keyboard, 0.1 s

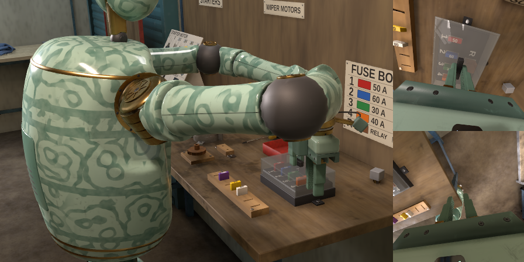R 220 449 936, -1 100 0, 18 1 -98, 24. L 239 509 1227, 0 100 0, 92 0 39, 11. Base. Camera 1444, -2 32 95, 100 5 0

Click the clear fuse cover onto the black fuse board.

L> x11
